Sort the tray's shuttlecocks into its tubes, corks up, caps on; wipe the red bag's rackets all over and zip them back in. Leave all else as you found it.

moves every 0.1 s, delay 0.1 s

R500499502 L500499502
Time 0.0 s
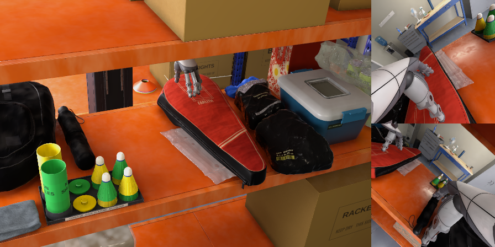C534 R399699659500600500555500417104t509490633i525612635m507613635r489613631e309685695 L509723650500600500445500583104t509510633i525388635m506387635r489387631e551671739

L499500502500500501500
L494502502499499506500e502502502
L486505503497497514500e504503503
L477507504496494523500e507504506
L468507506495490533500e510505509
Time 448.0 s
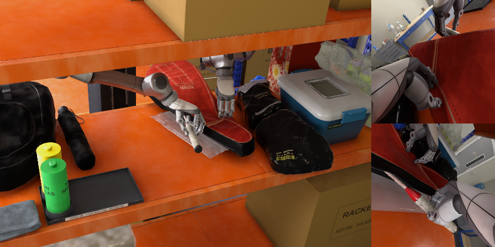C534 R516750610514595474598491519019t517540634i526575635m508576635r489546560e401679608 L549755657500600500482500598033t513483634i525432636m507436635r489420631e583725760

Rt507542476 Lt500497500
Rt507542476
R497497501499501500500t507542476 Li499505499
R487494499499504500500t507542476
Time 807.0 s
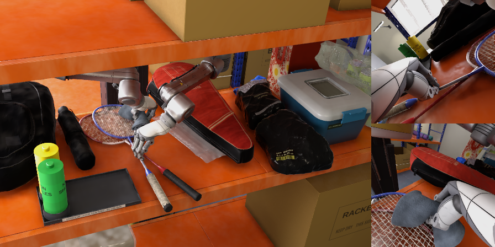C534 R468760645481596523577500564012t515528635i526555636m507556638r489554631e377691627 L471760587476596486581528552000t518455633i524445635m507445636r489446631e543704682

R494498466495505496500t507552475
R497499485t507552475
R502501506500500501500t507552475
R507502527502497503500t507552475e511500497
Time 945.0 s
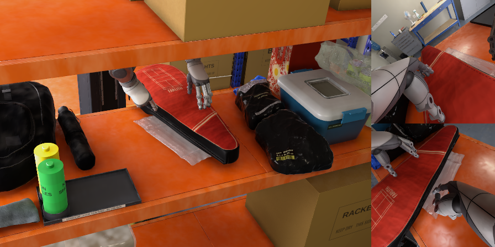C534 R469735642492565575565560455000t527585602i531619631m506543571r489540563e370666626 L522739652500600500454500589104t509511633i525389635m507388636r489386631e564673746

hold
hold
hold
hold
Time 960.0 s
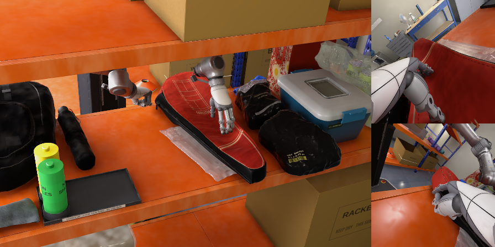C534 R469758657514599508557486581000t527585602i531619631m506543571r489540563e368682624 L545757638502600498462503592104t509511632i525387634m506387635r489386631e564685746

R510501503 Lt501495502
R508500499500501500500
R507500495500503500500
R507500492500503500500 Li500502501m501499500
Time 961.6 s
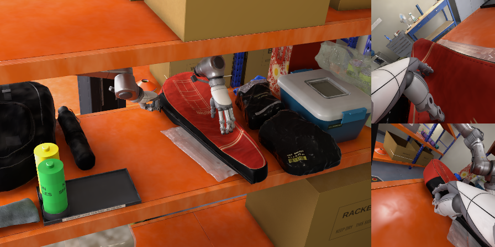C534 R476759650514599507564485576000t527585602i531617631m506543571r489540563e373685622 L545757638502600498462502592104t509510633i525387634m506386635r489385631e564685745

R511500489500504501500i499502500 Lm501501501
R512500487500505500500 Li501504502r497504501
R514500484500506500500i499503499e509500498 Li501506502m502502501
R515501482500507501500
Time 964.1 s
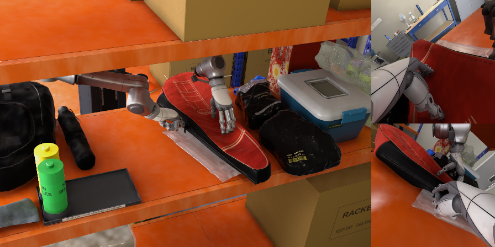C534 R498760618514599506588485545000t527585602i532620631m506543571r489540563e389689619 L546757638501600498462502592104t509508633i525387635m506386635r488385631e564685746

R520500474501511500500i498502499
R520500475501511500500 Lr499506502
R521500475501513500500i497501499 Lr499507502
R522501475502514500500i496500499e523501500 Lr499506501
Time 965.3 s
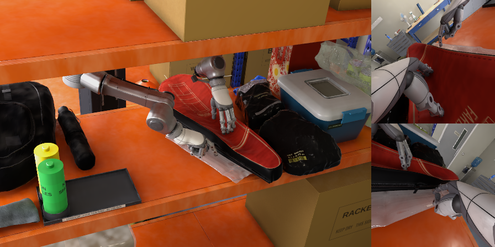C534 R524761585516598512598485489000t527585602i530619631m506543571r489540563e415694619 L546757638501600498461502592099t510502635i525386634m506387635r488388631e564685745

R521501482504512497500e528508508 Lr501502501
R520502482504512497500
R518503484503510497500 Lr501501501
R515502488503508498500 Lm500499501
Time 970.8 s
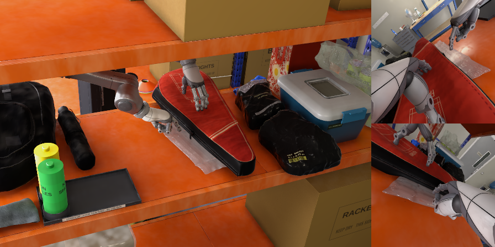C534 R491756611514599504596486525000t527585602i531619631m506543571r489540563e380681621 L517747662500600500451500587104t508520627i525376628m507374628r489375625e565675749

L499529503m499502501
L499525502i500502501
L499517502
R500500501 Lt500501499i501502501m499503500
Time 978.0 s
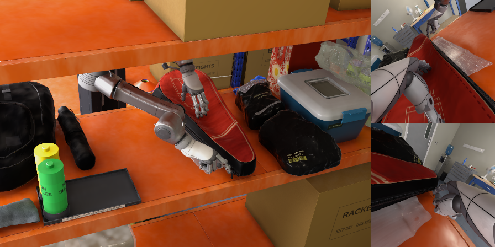C534 R535763569527596510587481455000t527585602i531619631m506543571r489540563e428698622 L518755663501600499449501586104t508521627i525376628m507376629r489376624e566683748

R505499496500502499500i500502500
R503499498 Lm500501500
hold
Lt500502500
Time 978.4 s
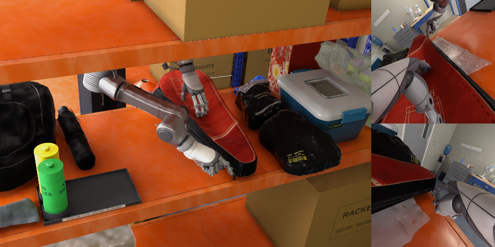C534 R537763567528595510586480453000t527585602i533615632m506543571r489540563e431699623 L518755663500600499449501586104t508521627i524376628m507375628r489375624e566683748

Ri497507498 Lr500501500
R497497500i496507497
R489493502 Lt500503498
R481489504i496507497e479483492 Lt499498501r500504503
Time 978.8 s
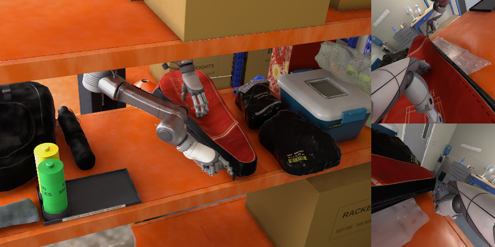C534 R536763567528595510586479453000t527585602i532616632m506543571r489540563e431699623 L518755663500600499450501586104t507521628i524376628m507376628r489375624e566683748

R476485507499501500500i497507497e473479490 Lt499492503i500507503m500503501r500506504
R473481510499502501500i501500500e469475491 L500504501t499488504i500508503m500504501r500506504
R468474513498503502500i502497501 L503504496t499488503
R464468515498503502500 L506504491t499489503i501508503
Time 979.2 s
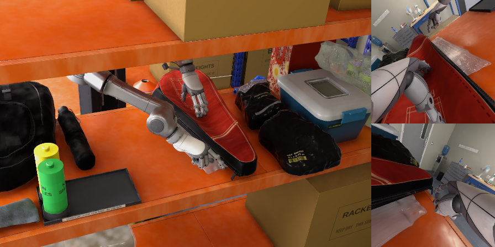C534 R526756570528596508585479451000t527585602i529622630m506543571r489540563e418690619 L518755663500600499450501586104t508519628i524378629m507379629r489379627e566683748

R462467517497503501500 L506505488t499493502i501505502e497500494
R462468517497504501500 L507505486t499495501m500500501r500502501
R461470520498503502500 L507504485t499498500i501502501
R461472523499502502500 L507504486t499499500i501501501r500502501
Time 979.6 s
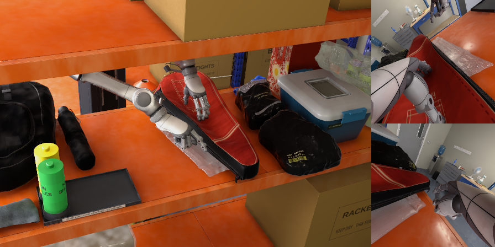C534 R510743577526596501582478448000t527585602i531619631m506543571r489540563e397680618 L520755657501600500450501587104t508516629i524382630m507380630r489383629e564682746

R461475527 L507504488t499501500
R461479530 L506504490i501500501m500500501r499502501
R461481532 L503504494t500501500
R462482532 Lr499502501
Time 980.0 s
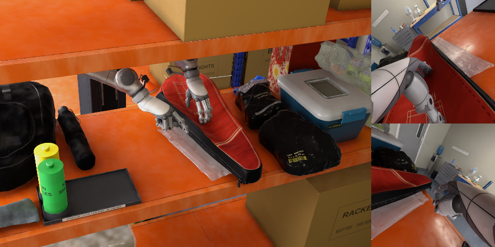C534 R494733589526597500582478447000t527585602i531619631m506543571r489540563e378673622 L522755652501600499450501587104t508517629i524384632m507380631r489385630e563682744

R462483532e463482516 Li501499500m500501501
R465484529 Lr500502501
R473487523
R483492515
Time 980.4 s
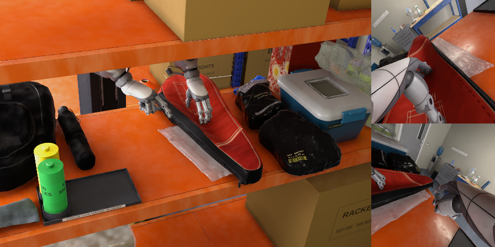C534 R479726601526597500582478447000t527585602i531619631m506543571r489540563e361667629 L522755651501600499450501587104t508517629i524384632m507381632r489385630e563683743

R492497508
hold
hold
hold
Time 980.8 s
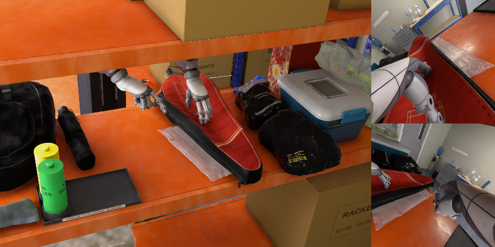C534 R476724604525597501582479447000t527585602i531619631m506543571r489540563e356665632 L522755651501600499450501587104t508517629i524385632m507381632r489385630e563683743

L500494502
L500483502
L500474502e499480501
L500470501m500501500e498477501
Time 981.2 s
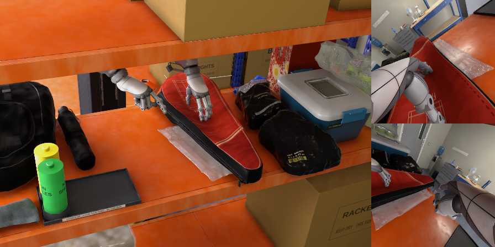C534 R476725604525597501582479447000t527585602i531619631m506543571r489540563e357665632 L522750651500600499450501587104t508517629i524385633m507381632r489386631e563680744

L500466501e499475504
L500465502
L500464502
L500466502t500503499i500495497m500496498r500490495
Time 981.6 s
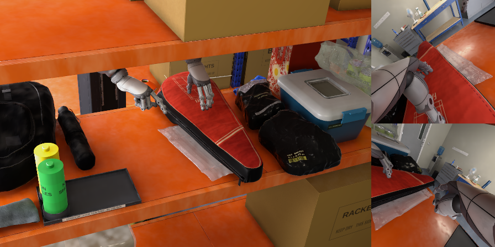C534 R476725604525597501582479447000t527585602i531619631m506543571r489540563e356665632 L522737651500600500450500587104t508517629i525383632m507382632r489387631e562670745

L500470501t499504498i500493496m500494497r500490494
L500477501r500491494
L500487501
Lr500498499
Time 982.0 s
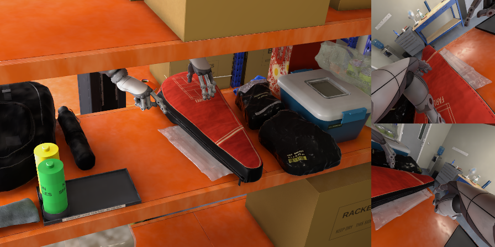C534 R476725604525597501582479447000t527585602i531619631m506543571r489540563e356665632 L522726651500600500450500587104t508521627i525377628m507376629r489377625e562663747

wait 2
Rt499498502i500499501m500500499
Rt496485515i499498502m500498511r500498506
Rt489454532i496496503m500511541r499498528
Rt485425531i495494503m500545561r498522559
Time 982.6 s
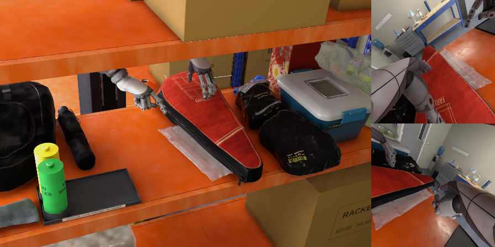C534 R476725604525597501582479447000t525578611i530618632m505541576r490539567e356665632 L522725651500600500450500587104t508521627i525376628m507376629r489375624e562662747

Rt487428516i496495502m501568550r498559560
Rt491446500m501557523r500565538
Rm501530503r501545510
Rm500510499r501520499
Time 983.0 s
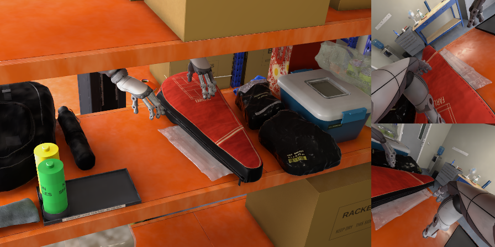C534 R476725604525597501582479447097t510497635i525613634m506607636r488596633e356665632 L522726651500600500450500587104t508521627i525376628m507376629r489375624e562662747

Rr500513498
Rm500502500
hold
hold
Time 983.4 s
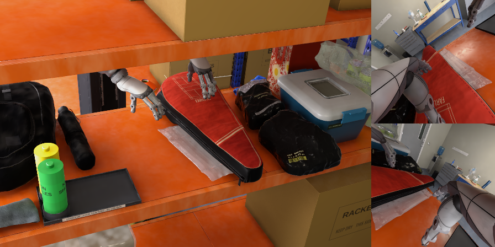C534 R476725604525597501582479447104t509490633i525613634m506613635r488613631e356665632 L522726651500600500450500587104t508521627i525376628m507376629r489375624e562662747

hold
hold
hold
hold
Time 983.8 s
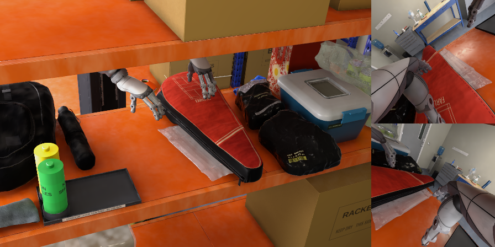C534 R476725604525597501582479447104t509490633i525613634m506613635r488613631e356665632 L522726651500600500450500587104t508521627i525376628m507376629r489375624e562662747

hold
hold
hold
hold
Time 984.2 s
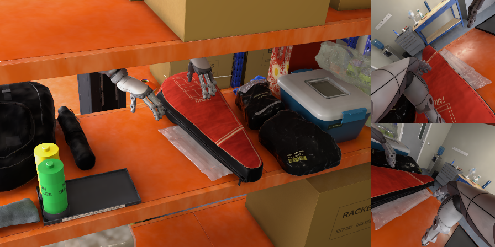C534 R476725604525597501582479447104t509490633i525613634m506613635r488613631e356665632 L522726651500600500450500587104t508521627i525376628m507376629r489375624e562662747

done
